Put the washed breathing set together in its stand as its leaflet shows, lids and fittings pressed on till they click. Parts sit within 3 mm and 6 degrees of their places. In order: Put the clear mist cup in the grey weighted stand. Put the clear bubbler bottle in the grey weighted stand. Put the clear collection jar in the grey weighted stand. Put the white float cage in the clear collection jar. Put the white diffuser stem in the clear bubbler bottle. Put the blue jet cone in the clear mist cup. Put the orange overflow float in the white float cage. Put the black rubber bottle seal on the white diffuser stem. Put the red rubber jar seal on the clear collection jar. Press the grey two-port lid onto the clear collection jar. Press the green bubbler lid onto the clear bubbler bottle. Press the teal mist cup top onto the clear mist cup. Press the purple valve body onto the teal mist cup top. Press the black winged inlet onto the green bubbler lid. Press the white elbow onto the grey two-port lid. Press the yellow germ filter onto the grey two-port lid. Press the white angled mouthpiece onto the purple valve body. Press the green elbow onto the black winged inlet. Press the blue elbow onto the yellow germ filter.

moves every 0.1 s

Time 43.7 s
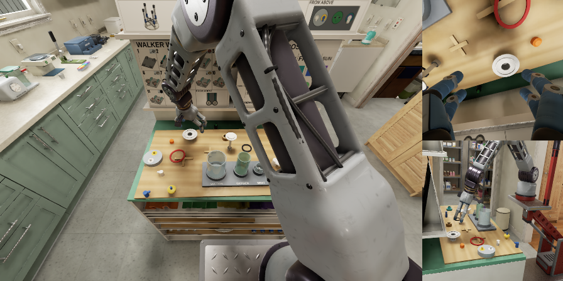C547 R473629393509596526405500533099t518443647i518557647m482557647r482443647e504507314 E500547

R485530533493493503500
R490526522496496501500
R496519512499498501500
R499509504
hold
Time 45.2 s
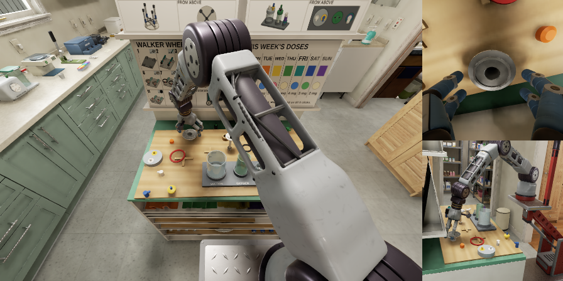C547 R469650405505598520403500526099t518443647i518557647m482557647r482443647e500529328 E500547

hold
R500501501
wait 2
Rt500503500m500499500r500502500
R500501499t500506500i500496500m500496500r500505500
Rt500509500i500493500m500492500r500508500
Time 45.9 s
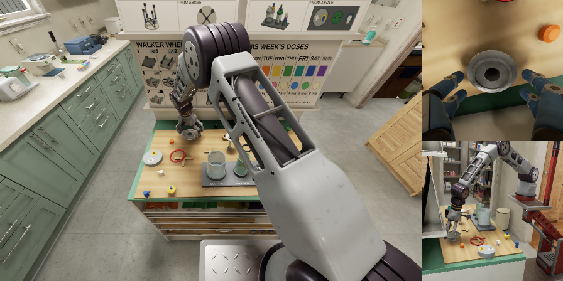C547 R469652405505598520403499526096t518445647i518557647m482556647r482445647e500530329 E500547

R500500500t500510500i500490500m500490500r500510500
Ri500489500m500489500r500511500
Rt500505500i500489500m500489500r500512500
Rt500492500i500502500m500489500r500510500
Rt500498500i500497500m500498500r500502500
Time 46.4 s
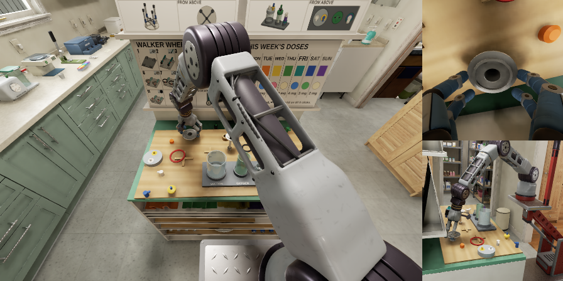C547 R469652405505598520403499526081t518451647i518548647m482541647r482460647e500530329 E500547

R500499500t500502500i500495500m500498500r500502500
R501492498t500508499i500489499m500495499r500505499
R503483494t500507499i500490499r500506499
R510473483500504500500t500507499i500489499m500495499r500506499
R517468471500508499500t500507500r500503500
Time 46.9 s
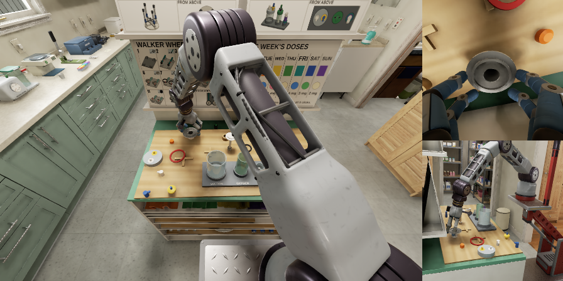C547 R471645402505598520404499528079t518451646i518546647m482535646r482466646e502523325 E500547

R522464462500513500500
R525465458499518500500
R528466456499520500500
R528468455499521499500
R529469454499521499500
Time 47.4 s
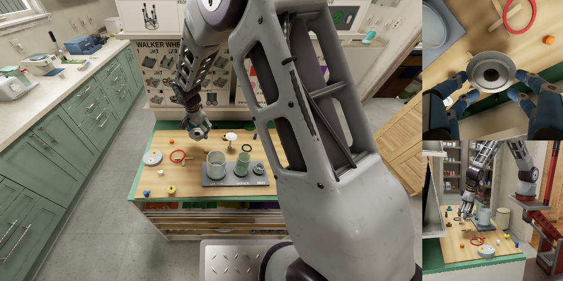C547 R485627380511598518417499556079t518451646i518546647m482534646r482468646e510499310 E500547

R530471453499521500500
R531473452499521500500
R531477452499520499500
R530484454499518499500
R528493458499515500500
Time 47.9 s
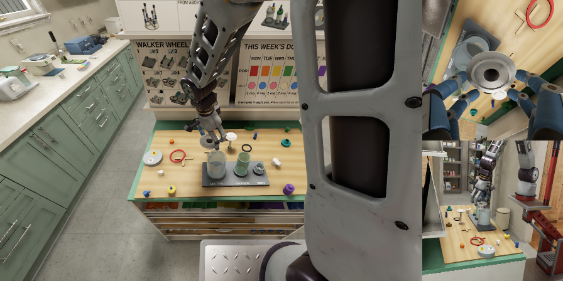C547 R501614355516598512443499582079t518451646i518546647m482534646r482468646e521482291 E500547

R520504470499509500500
R510511484
R504509494499501499500
R501503498
hold
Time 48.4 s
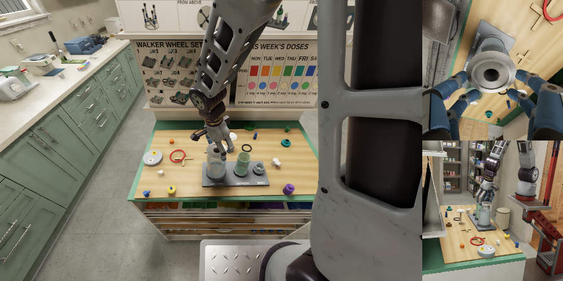C547 R507617346518598510450500586079t518451646i518546647m482534646r482468646e523481288 E500547

hold
R500505500
R500510501501500500500
R500516501501500499500
R500518500501500499500
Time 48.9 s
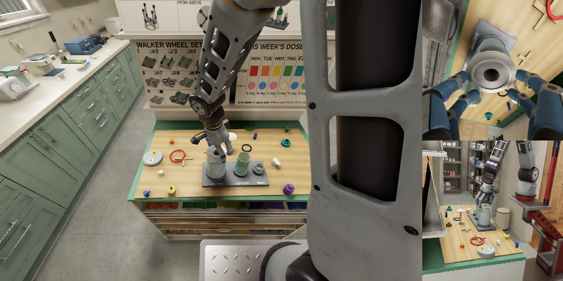C547 R507622346519598511450500586079t518451646i518546647m482534646r482468646e521482291 E500547

R500517500
R500513499
R500510500
R500507500
R500505500
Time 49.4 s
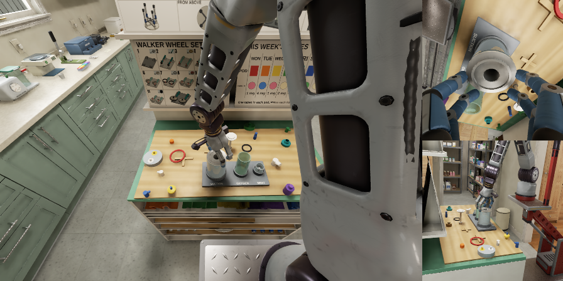C547 R507627346519598512450499586079t518451646i518546647m482534646r482468646e518486295 E500547

R499504500
R500503500
R500501500
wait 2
Rt500505500i500493500
Rt500502500i500498500
Rt500499500i500501500
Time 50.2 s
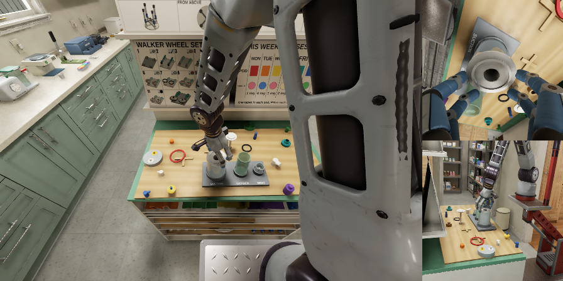C547 R507629346519598512450499586080t518451646i518547647m482534646r482468646e518486296 E500547

Rm500501500r500499500
Rt500499500m500502500r500498500
Rt500499500i500501500
Rt500497500i500503500m500504500r500496500
Rt500494500i500507500m500509500r500491500
Rt500492500i500509500m500516501r500484501
Rt500493500i500509500m500517501r500481501
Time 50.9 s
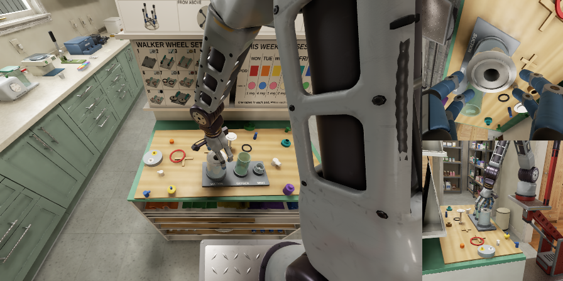C547 R507629346519598512450499586097t518442646i518555647m482547647r482455647e518486296 E500547

Rt500497500i500504500
Rt500500501i500501500m500506500
Rt500502501i500498500m500503500
Rt500503500
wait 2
R500494500t500502500i500498500m500499500r500501500
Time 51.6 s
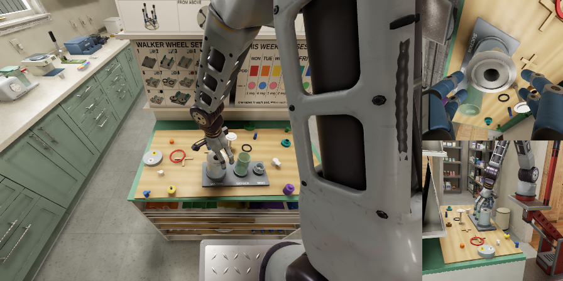C547 R507629346519598512450499586096t518444647i518556647m482556647r482445647e518486296 E500547

R501486502t500505500i500495500m500496500r500504500
R504479509499500502500t500508500i500492500m500492500r500508500
R509477519498500504500t500510500i500490500m500490500r500510500
R516483532497500506500t500509500i500489500m500489500r500511500
R520492543496500507500t500506500i500495500m500496500r500504500
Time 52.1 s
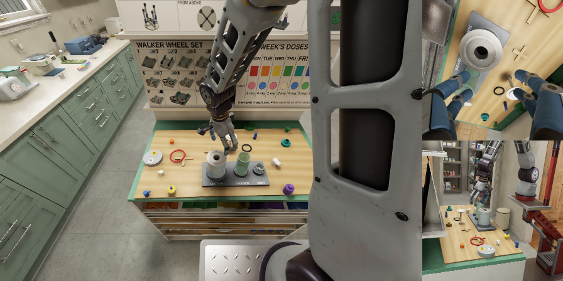C547 R512619356512599508450499586072t518456647i518544647m482544647r482456647e525483294 E500547

R523500549495500507500t500505500i500495500m500496500r500505500
R523504548495500507500t500494500r500502500
R521508543496500507500t500501500i500489499m500489499r500511499
R517511536497500505500t500503500i500498500m500498500r500502500
R511512524498500503500t500505500m500499500
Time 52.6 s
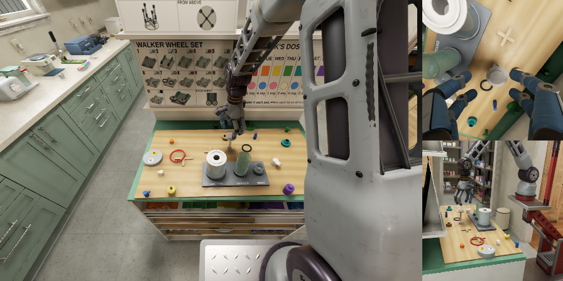C547 R522622379500600500450500586063t518458647i518537646m482538647r482463647e533493311 E500547

R506511514t500503500
R503506506
hold
hold
hold
R500505500
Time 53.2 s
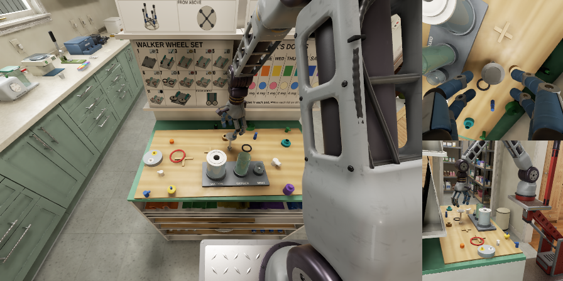C547 R523625381500600500450500586063t518460647i518539647m482539647r482461647e534496314 E500547

R499510500
R499516500
R499518500
R499518500
R499514500
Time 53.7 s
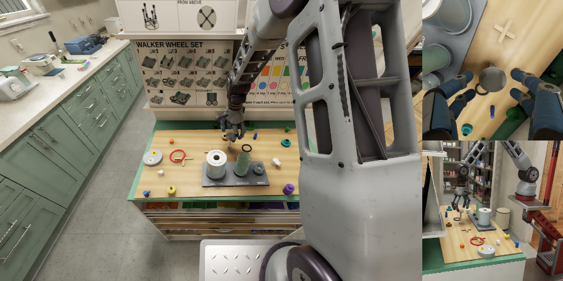C547 R522633381500600500450500586063t518460647i518539647m482539647r482461647e533500319 E500547

R500510500
R500508500
R500504500
R500501500
hold
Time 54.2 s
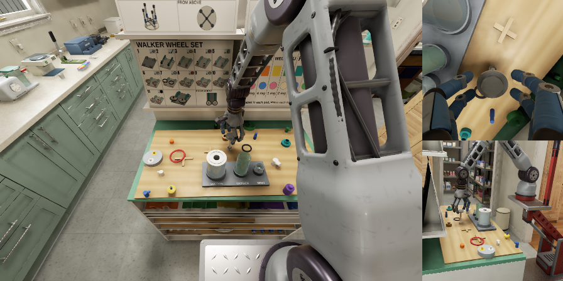C547 R522636381500600500450500586063t518460647i518539647m482539647r482461647e533502320 E500547

hold
R500501500t500504500i500497500m500496500r500504500
Rt500507500i500493500m500493500r500507500
R501501500t500510500i500490500m500490500r500510500
Rt500503500i500493500m500498500r500502500
Rt500504499i500494499m500494499r500507499
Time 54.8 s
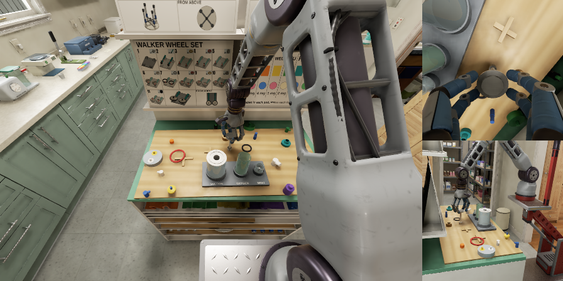C547 R523636381500600500450500586047t518468647i518531647m482532647r482468647e533502320 E500547

Rt500502500i500499500m500498500r500502500
Rt500505500i500497500m500495500r500505500
Rt500502499i500496499m500497499r500504499
Rt500505499i500490498m500492498r500509498
Rt500508498i500486497m500487497r500513497
Rm500488497r500512497
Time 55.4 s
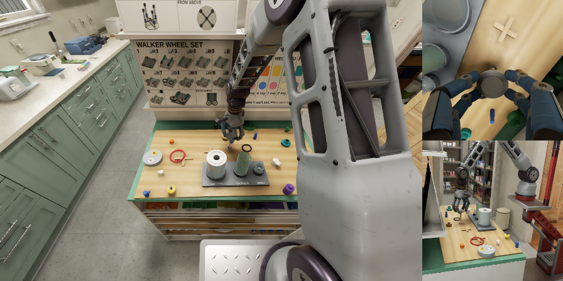C547 R523636381500600500450500586040t518472646i518527646m482528646r482472646e533502320 E500547

Ri500488497
Ri500489497m500490498
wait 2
R500493499
R500484498
R501472494
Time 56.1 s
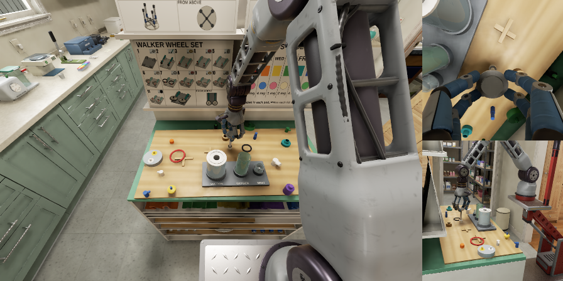C547 R523632380500600500450500586039t518472646i518527646m482527646r482472646e533500319 E500547

R503463489
R505456481
R507455474
R509455468
R510458464499500500500
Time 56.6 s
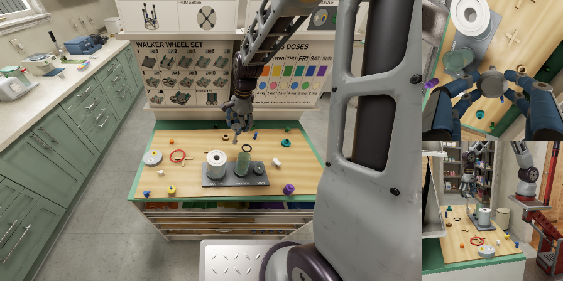C547 R526609367500600500450500586039t518472646i518527646m482527646r482472646e537485300 E500547

R510462460
R510467458
R511478459
R510492463499500500500
R507505475
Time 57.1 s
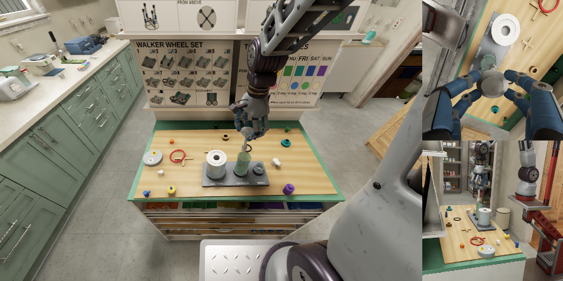C547 R532597347500600500450500586039t518472646i518527646m482527646r482472646e542473277 E500547

R503511488
R501509496499500500500
hold
R500500500
hold
